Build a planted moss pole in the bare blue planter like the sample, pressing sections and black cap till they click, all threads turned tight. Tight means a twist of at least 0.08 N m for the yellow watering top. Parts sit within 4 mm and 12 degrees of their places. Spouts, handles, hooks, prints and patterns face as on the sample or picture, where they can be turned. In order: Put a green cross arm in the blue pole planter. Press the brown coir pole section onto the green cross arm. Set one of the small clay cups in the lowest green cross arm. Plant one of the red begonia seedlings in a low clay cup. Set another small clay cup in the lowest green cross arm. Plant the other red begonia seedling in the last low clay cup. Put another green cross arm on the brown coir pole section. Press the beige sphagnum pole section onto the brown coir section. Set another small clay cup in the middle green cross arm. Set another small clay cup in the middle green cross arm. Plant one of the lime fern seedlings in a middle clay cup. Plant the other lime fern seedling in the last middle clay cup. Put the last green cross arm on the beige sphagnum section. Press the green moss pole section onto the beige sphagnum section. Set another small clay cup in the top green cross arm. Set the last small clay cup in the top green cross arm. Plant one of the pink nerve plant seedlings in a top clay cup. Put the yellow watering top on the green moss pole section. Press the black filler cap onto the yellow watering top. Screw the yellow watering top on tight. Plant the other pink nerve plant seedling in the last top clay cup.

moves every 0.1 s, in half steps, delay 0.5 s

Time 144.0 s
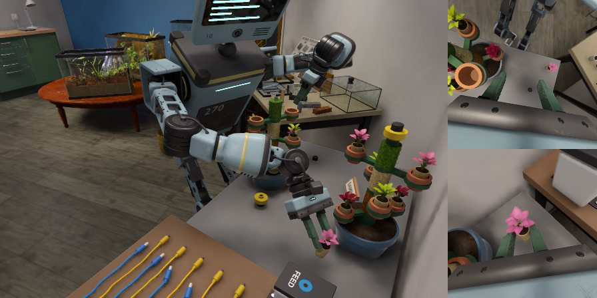C530 R561639368528573437409501460029e471584415 L574596508468592522559501581063e627565559

R467474526507536500500 L517566539519524514500e499532506
R469472526507538500500 L518568536522522514500e501520504
R470474528506538501500 L518568536525520515500e499512491
R472472529504538499500 L517568535526518513500e500508486
R470472530504536499500 L516568533528516512500e498510472
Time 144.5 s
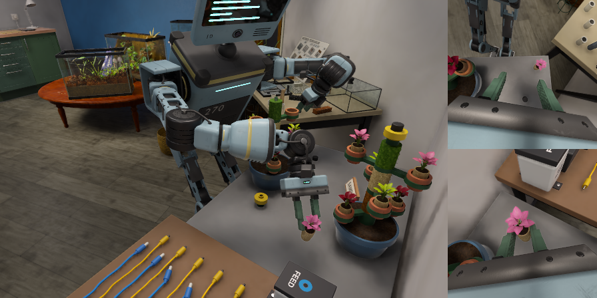C530 R552631375505578438400501492029e473580416 L581613520468584543580500560063e629576567

R472472529503536501500 L513568530528514512500e498508465
R473472531502538499500e511478505 L513568525528512512500e495508455
R474474533502538499500e510464508 L510560518524510510500e494512453
R475472534502536499500e511456509 L505544511519508506500e493516459
R475472534501536502500e510452510 L502524506509504503500
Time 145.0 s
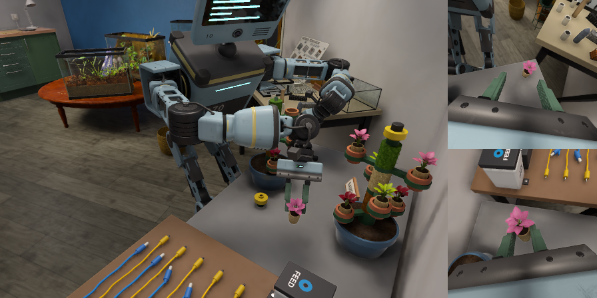C530 R544624382485582444404501527029e475576417 L585632530467567566590500544063e628581566

R475472534501538502500e511454512 L501508502503502501500e499502496
R476472536500538500500e509454513
R477474538500538500500e507454514 L500500500
R479474536502538499500e506454515
R482472537502538499500e507456517
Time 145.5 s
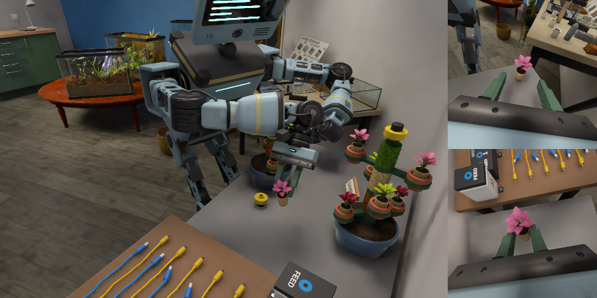C530 R537616391468582454419501558029e478568418 L587647535469547582594500535063e627585555

R481472540500536500500e508454519
R481472540500536500500e505456518
R484474540501538502500e506456523
R487474541501538502500e506464520
R487474541500536500500
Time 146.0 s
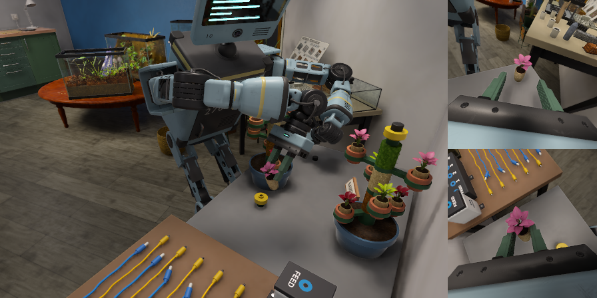C530 R530609401453583468444500583029e480556422 L588648536469547583594500535063e627585554

R485474542500536500500
R488474542501538502500
R489474544501538502500e496486505
R492474545501536502500e497478509
R492474545501536504500e496476512
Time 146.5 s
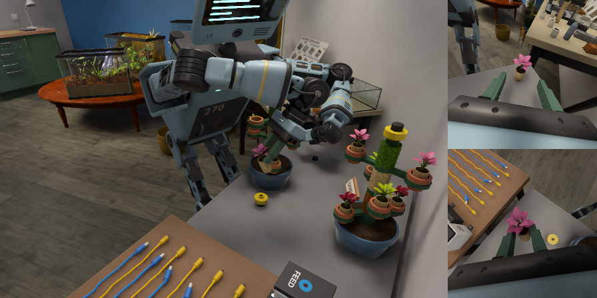C530 R527602411445582484473500596029e481544427 L588648535469547583594500535063e627585554

R494476543501538504500e498478511
R495478545501538504500e496482508
R496476547503536505500e492484506
R497476546503536505500
R499476544505538507500
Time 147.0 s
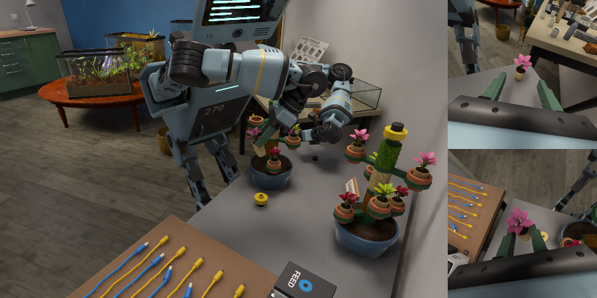C530 R523594424442581506510500599029e479540428 L588648535469547583594500535063e627585554

R499478547506538508500e488500494
R501478548506536508500e485506489
R504478548506536508500e483512485
R504478548508536509500e484520480
R504480548510534508500e481526476
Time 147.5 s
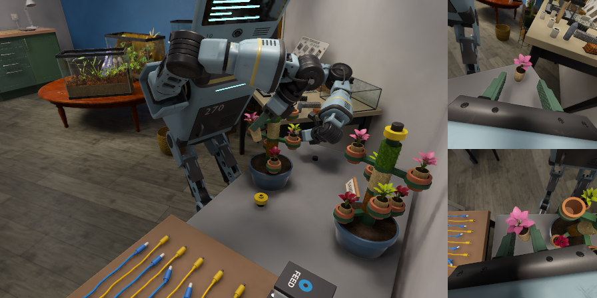C530 R522588435443578525541500591029e478535430 L588648535469547583594500535063e627585554

R507482549510534508500e483530475
R510482549511536509500e483534475
R512484550514536510500e482540474
R512490550516534509500e483540475
R513502544515532507500e483544475
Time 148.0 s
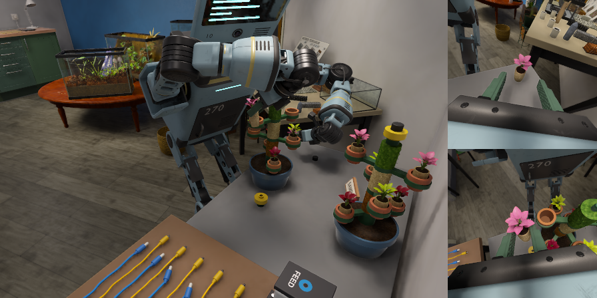C530 R523581449451571550571500570029e474537427 L588648536469547583594500535063e627585554

R512510535515528507500e482542478
R508508519511516505500e488530486
hold
hold
R501500502
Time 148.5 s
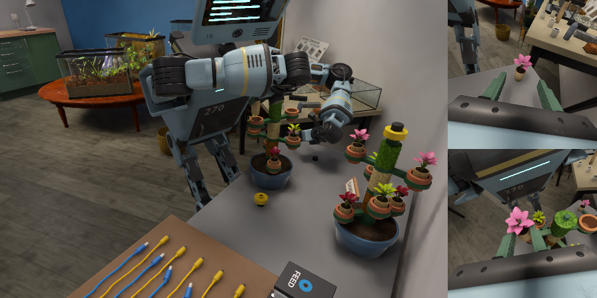C530 R525578461463562569588500547029e469546421 L588648535469547583594500535063e627585554

R500504500 L499502503
R499520498502500499500e500522493 L490512517
R501538497504500499500e498546487 L481522532501498502500
R501546497 L479528544
R500544500 L481530547
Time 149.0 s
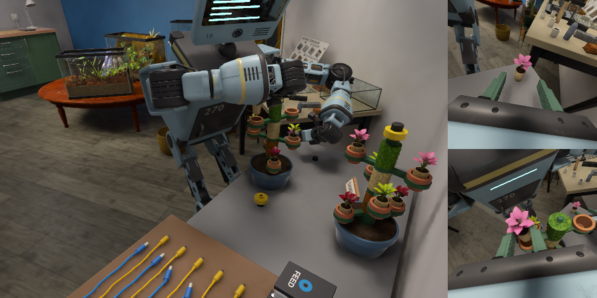C530 R527579466470556578594501535029e467552418 L588648536469547583594500535063e627585554

R500536500 L486526539
R500528500 L489518527
R500516500 L495510513
R500506500
L500500500
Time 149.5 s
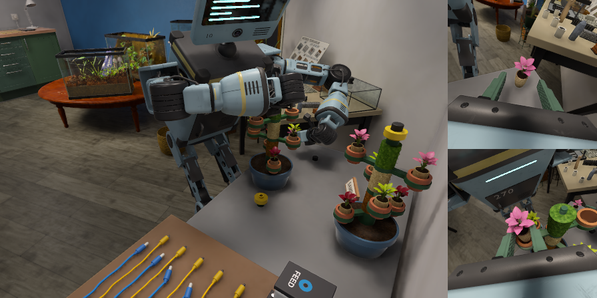C530 R527587466470554579594500535029e467559416 L584653543468546583593500536063e627587558

hold
hold
hold
R500500500500500500530 L500500500500500500469
hold
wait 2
